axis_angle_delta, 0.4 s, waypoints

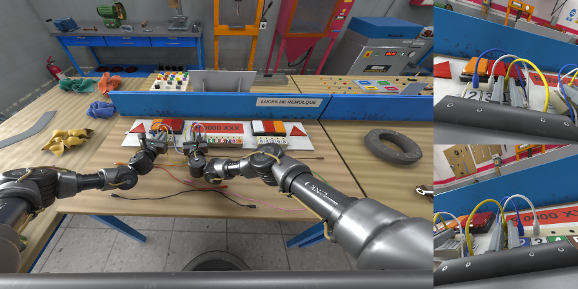R 683 108 65, 98 16 -10, 16 -99 -1, 10. L 690 265 63, 97 -18 -15, -18 -98 0, 10. Base. Head 0 49. Camera 122 -2 622, 66 0 -75, -1 -100 0

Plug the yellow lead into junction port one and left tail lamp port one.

right position: 0.0 0.1 -1.4; rotation: -0.37 0.93 0.03 2.0; gripper: 0.0
left position: 0.1 -0.1 -1.4; rotation: 0.07 0.97 -0.25 1.6; gripper: 0.0
base: 0.0 0.0 0.0
